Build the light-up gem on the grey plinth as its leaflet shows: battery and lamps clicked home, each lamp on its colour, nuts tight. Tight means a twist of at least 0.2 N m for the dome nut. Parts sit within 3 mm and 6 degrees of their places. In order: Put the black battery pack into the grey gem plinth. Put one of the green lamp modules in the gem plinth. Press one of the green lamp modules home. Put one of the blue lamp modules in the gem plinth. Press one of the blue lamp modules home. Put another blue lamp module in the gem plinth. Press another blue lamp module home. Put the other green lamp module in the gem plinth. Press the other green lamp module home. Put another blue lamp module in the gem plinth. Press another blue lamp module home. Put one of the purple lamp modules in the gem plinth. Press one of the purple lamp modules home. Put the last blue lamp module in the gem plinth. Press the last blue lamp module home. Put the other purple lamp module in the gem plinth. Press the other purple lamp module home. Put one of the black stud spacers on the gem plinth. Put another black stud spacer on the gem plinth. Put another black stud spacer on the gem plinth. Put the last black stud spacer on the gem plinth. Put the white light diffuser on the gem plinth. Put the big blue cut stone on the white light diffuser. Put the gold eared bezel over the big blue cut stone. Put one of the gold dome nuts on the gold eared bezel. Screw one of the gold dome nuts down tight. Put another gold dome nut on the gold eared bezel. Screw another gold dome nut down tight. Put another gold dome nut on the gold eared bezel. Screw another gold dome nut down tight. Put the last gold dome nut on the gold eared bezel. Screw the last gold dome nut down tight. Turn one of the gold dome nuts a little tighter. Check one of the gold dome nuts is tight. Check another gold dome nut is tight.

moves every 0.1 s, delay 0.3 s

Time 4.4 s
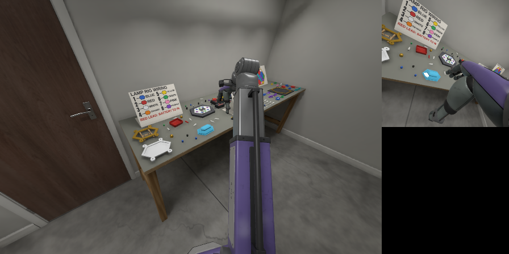C535 R539573404500600500479500598093t515490622i521603619m504605623r487605619l472601598e547539359

hold
R501498500
R501494500e501494500
R501489499e500489499
R500483499e500483499
R500478499e500479500
R500473500e500473500
R501469500e500469500
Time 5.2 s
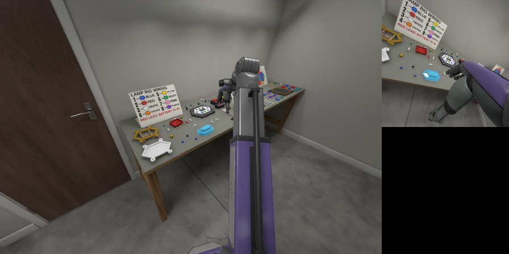C535 R539573404500600500479500598093t515490622i521603619m504605623r487605619l472601598e547539359

R501468499e500469500
R501471499e500472500
R500475499e500475500
R500474500e499474500
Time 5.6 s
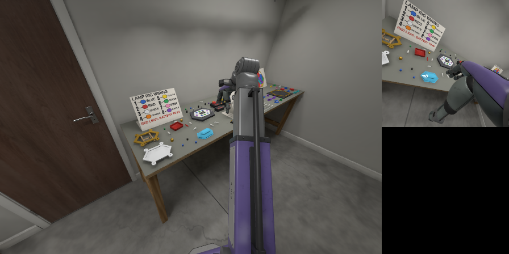C535 R539573404500600500479500598093t515490622i521603619m504605623r487605619l472601598e547539359

R500473500e499474501
R501475500e500475500
R501477499e500477500
R501476499e500477500
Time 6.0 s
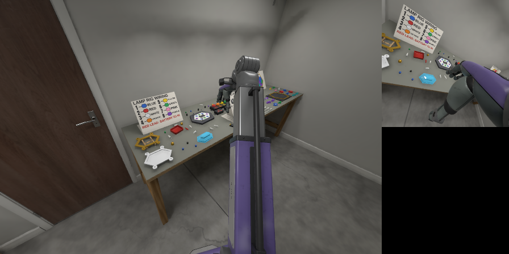C535 R539572404500600500479500598093t515490622i521603619m504605623r487605619l472601598e547538359

R500475499e500476500
R500476500e500476500
R500475500e500476501
R501475499e500475500
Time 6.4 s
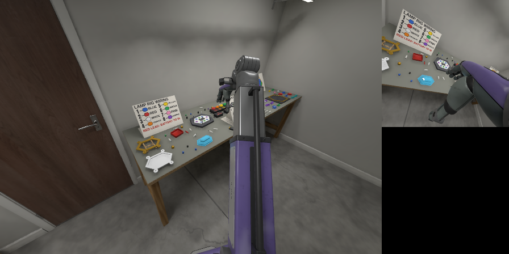C535 R539572404500600500479500598093t515490622i521603619m504605623r487605619l472601598e547538359

R501474499e500475500
R501475499e500475500
R501474500e500475501
R501476500e500476500
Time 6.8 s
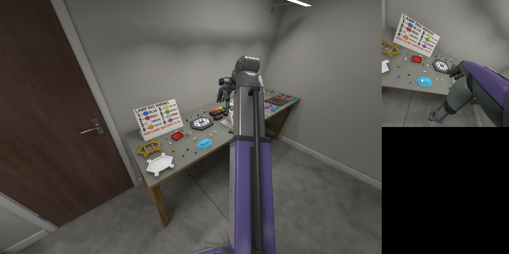C535 R539572404500600500479500598093t515490622i521603619m504605623r487605619l472601598e547537359

R500480499e499480500
R500486499e500486499
R500492499
hold
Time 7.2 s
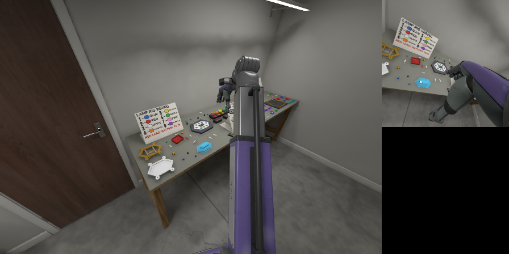C535 R539572404500600500479500598093t515490622i521603619m504605623r487605619l472601598e547538359

hold
hold
Rr500498501
Ri501500500m501500500r500479503l500492504
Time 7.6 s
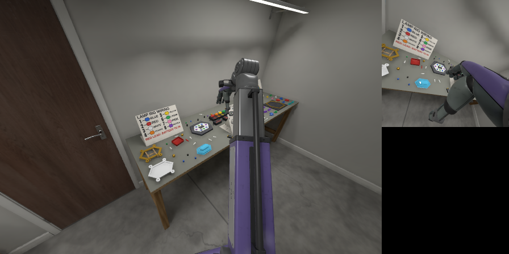C535 R539574404500600500479500598093t515490622i521603619m504605623r487605619l472601598e546540359

Ri502500500m502500500r500454495l502470507
Rr503436471l507443493
Rr504450461l510442472
Ri501500500
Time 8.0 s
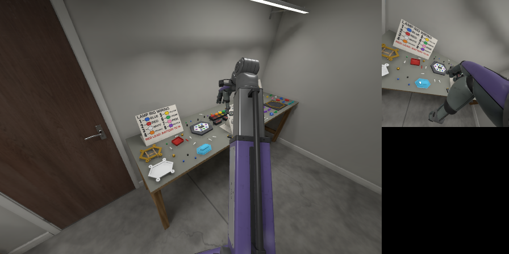C535 R539573404500600500479500598093t515490622i521603619m504605623r487600621l472600599e547539359

Rr501492485l505486477
Rr500498496
R501501500t500502500i500499501m500498500r500498493l501499495
R501509500500502500500t500506500i500496502m500494500
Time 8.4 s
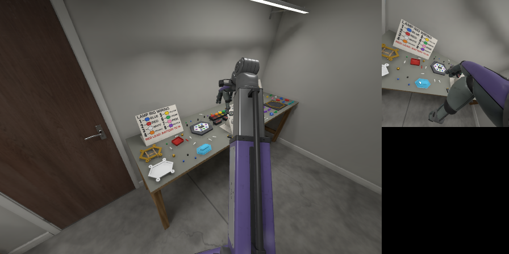C535 R539573404500600500479500598093t515490622i524603619m506605623r491534586l481534578e547539359

R501519501500504500500t500509500i500492502m500491500
R501535503500506500500t500510500i500490503m500490500
R502549505500509500500t500511500i500491502m500489500r500499499
R503558505500511500500t500511500i500493502m500489500
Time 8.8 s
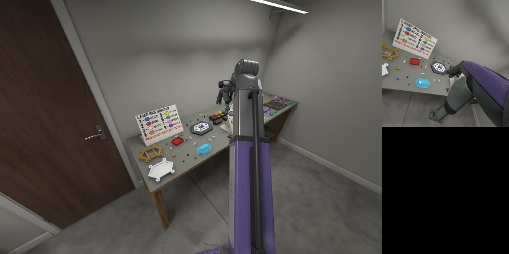C535 R539575405500600500480500598092t515494622i524601620m506601623r491532579l482533571e546540359

R502560505500511500500t500511500i500492501m501489500
R502561505501511500500t500509500i500491501m501489500
R502561505501511500500t500506500i500489500m500495500
R502561505501511500500t500505500i500497500m500495500
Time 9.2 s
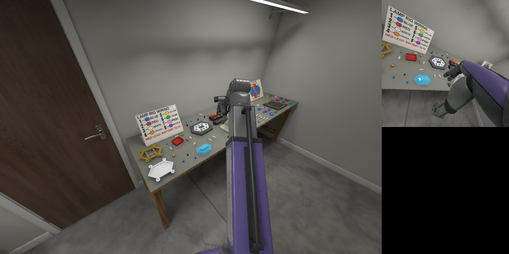C535 R540594406500600499492501600067t515507622i524590623m506588623r491532579l482532571e544555359

R502560505500511500500t500504500i500499500
R502561505500511500500t500499500i500498500
R502560505500511499500t499500500i500498500
R502561505501512499500t500501500
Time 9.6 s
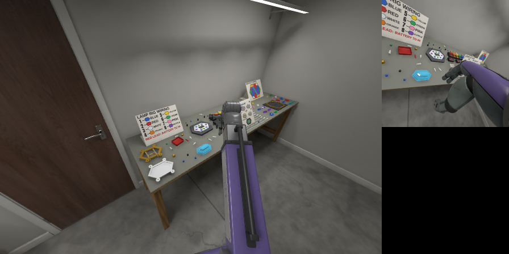C535 R540618409500600500506500600049t515515622i524581623m506579623r491532579l482532571e542576358

R502560506501511500500t500499500i500503500
R502561506501511500500t501508499i500498500m500495499r500499498l501500499
R502560505500511500500t500501500i500501500m500499500r500500499l501500500
R502559505500511500500i500498500m500501500
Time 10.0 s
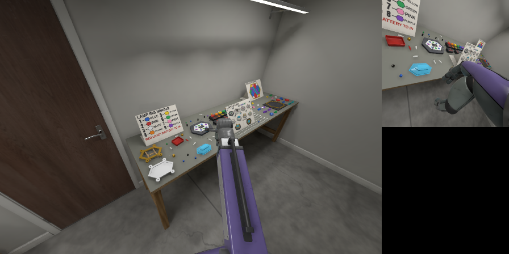C535 R541642411500600500522500598047t515516622i524579623m507578623r491532579l482532571e539596359

R502555505500511500500t499500500i500502500m500501500l500500501
R502542504501508500500t500499500i500498500m500501500
R501528502501505500500
R501513501t500499500
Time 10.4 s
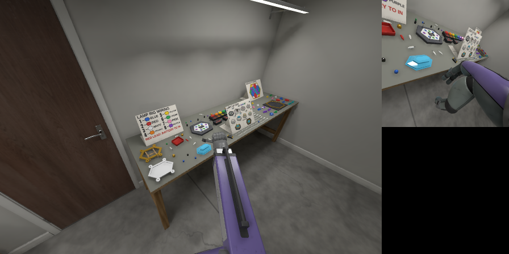C535 R542665413500600500535500594045t515518622i524579623m507577623r491532579l482532570e536615361

R501504500500501499500
hold
hold
hold
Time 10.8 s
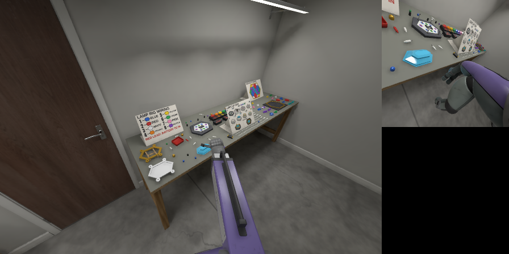C535 R542675414500600500541500591044t515518622i524578623m507577623r491532579l482532570e535625362

hold
hold
R501498499
hold
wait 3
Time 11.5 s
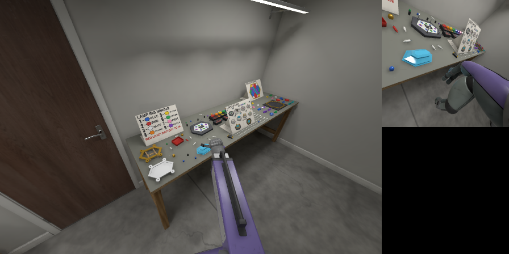C535 R542675414500600500541500591044t515518622i524578623m507577623r491532579l482532570e534625362

B503496501
B507489502
B511482504
B516475505
R501500500 B520469507
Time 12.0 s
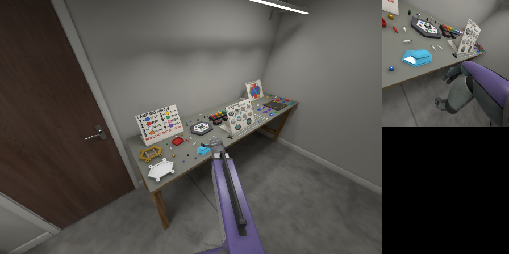C535 R543675414501600500541499591044t515518622i524578623m507577623r491532579l482532570e535625362

B524463508
B528457509
B532452510
B534447512
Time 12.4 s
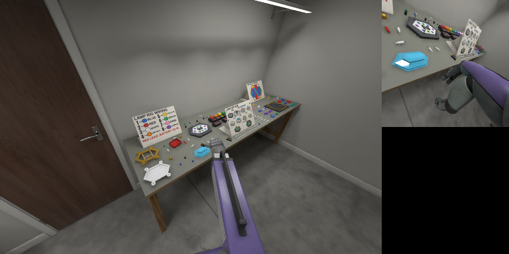C535 R543675414501600500541499591044t515518622i524578623m507577623r491532579l482532570e535625362

B536444512
B538442513
B540439513
B540438513
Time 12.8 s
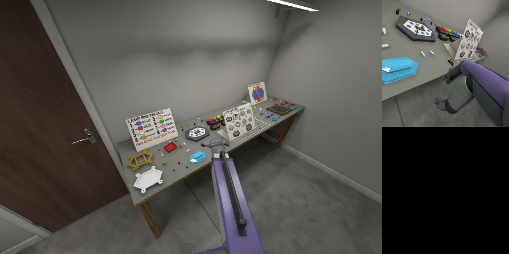C535 R542675414501600500541500591044t515518622i524578623m507577623r491532579l482532570e532625359

B540439513
B540439514
B539441513
B538443513
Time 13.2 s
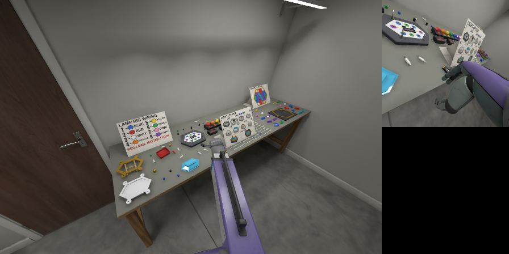C535 R542675414500600500541500591044t515518622i524578623m507577623r491532579l482532570e532625359

B535447511
B532450511
B529455510
B526460509
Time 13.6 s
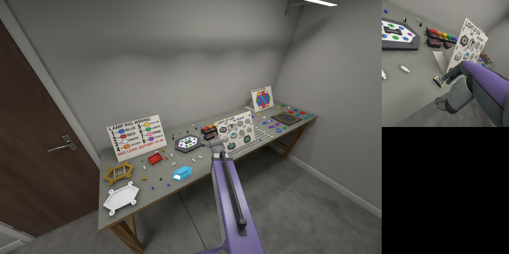C535 R542675414500600500541500591044t515518622i524578623m507577623r491532579l482532570e534625362

B521467507
B517474505
B513481504
B508487503
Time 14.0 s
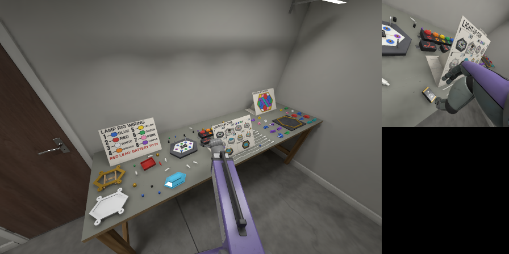C535 R542675414500600500541500591044t515518622i524578623m507577623r491532579l482532570e533625360

hold
hold
hold
hold
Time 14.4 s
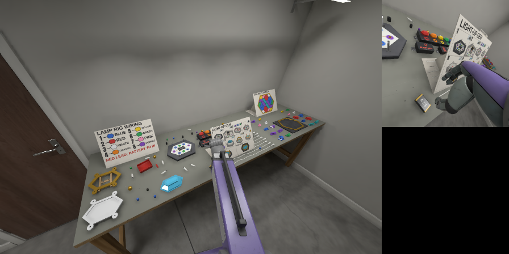C535 R542675414500600500541500591044t515518622i524578623m507577623r491532579l482532570e534625361

hold
hold
hold
R500504498500502500500
R500510497500505500500
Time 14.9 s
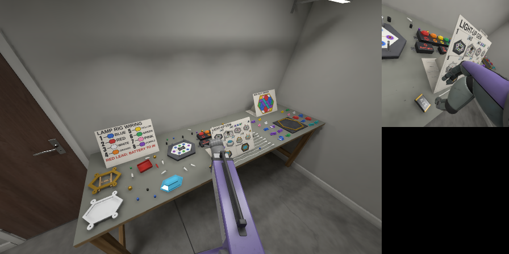C535 R542675414500600500541500591044t515518622i524578623m507577623r491532579l482532570e534625362

R500521495500510500500
R499529494500514500500
R499537493500517500500
R499538493500516500500
R500531495500511500500
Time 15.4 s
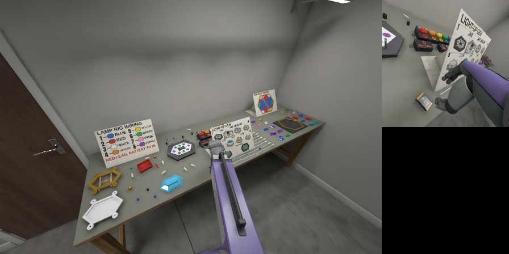C535 R542679413500600500547500588044t515518622i524578623m507577623r491532579l482532570e533628362

R500522497500506500500
R500511498
hold
hold
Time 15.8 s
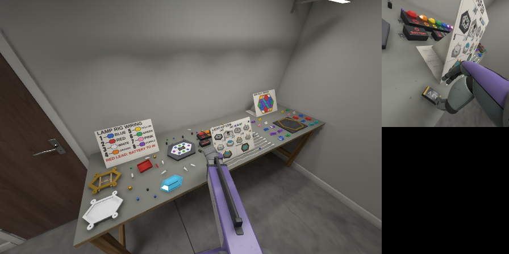C535 R542693411500600500564500577044t515518622i524578623m507577623r491532579l482532570e529639362

hold
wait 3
R500506500
R500512500
R501519500
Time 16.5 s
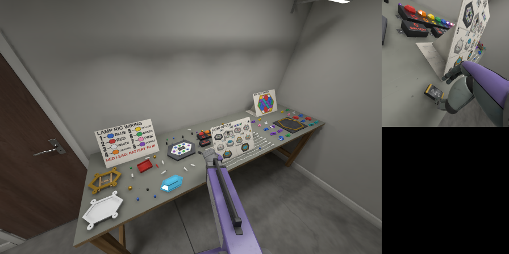C535 R542696410500600500565500576044t515518622i524578623m507577623r491532579l482532570e528642362

R501522500500500501500
R501520500
R500514499
hold
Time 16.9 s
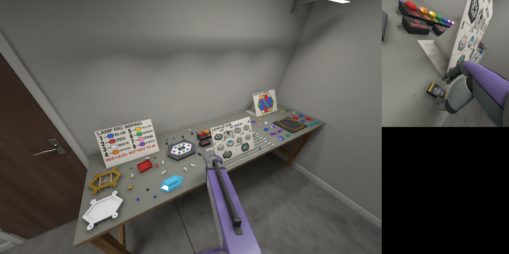C535 R542701410500600500565500576044t515518622i524578623m507577623r491532579l482532570e528645362

R500502499
R501500500
hold
hold
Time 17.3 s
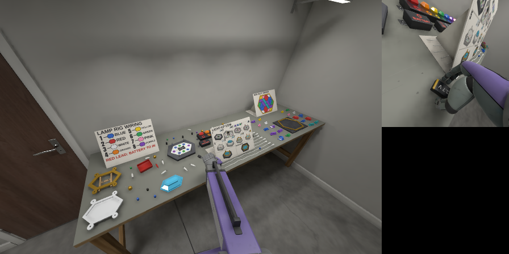C535 R542706410500600500565500576044t515518622i524578623m507577623r491532579l482532570e528650363

hold
Rt500501500i500496500m500498500
Rt500505500i500493500m500495500
Rt500508500i500492500m500492500
Rt500511500i500492500m500490500
Rt500504500i500494500m500495500
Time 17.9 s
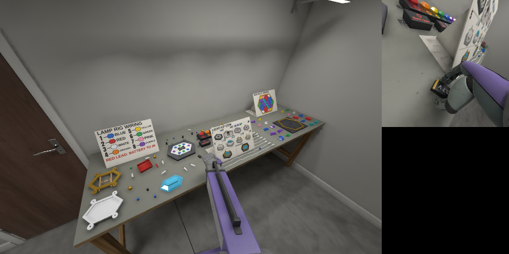C535 R542706411499600500565500576044t515518622i524577623m507577623r491532579l482532570e528650363

Rt500504500m500496500
Rt500504498i499495499m500498499r500500498
Rt501511496i499493498m499495498r500499496l501500497
R500498499t502516495i499491498m499493497l502499496
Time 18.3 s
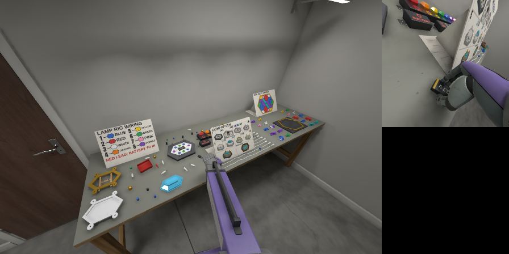C535 R542706411499600500565500576027t515526622i524568624m507568623r491532579l482532570e528650363

R500493499r500499496
R497487500500498500500r500499496l502499496
R485480504500493500500i499491498r500499496l501499496
R471477508500487500500r500499496l501499496
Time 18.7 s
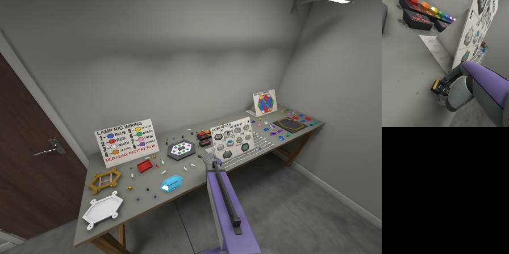C535 R542706411499600500565500576026t515526622i524567623m506567622r491531576l482532568e528650363

R460480512500483500500r500499496l501499496
R457485515500481500500r500499496
R457489519500480500500r500499496l500500498
R458490522500479501500r500499496
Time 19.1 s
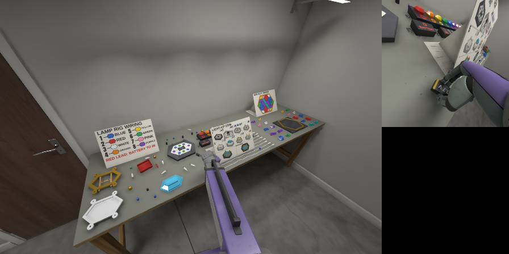C535 R536700412500600500559500581025t515526622i524566623m506567622r491530572l483530563e525645363

R459492525500479501500
R461493526501479501500m500494498r500500496l501501499
R462493528501479501500
R463492529501479501500
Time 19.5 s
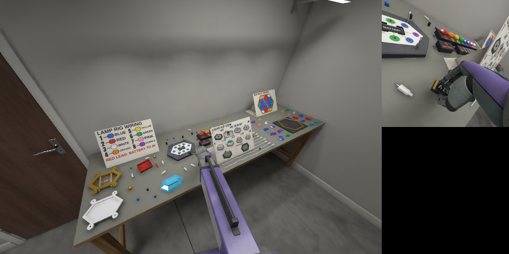C535 R520695419501600499536500593025t515526622i524566623m506567622r492529569l483530559e517641367

R464493530500480501500r500500497l500501499
R464494531500480501500
R465494532500479501500
R466494533501479501500
